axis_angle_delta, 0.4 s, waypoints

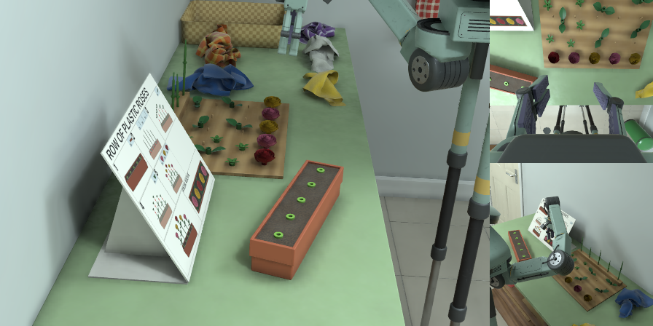R 597 31 299, 11 0 -99, -1 -100 0, 78. Base. Camera 603 1711 806, 5 -89 -44, -100 -7 3

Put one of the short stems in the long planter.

position: 12.4 -0.9 -8.2; rotation: 0.02 -1.00 0.00 9.1; gripper: 3.0
base: 0.0 0.0 0.0
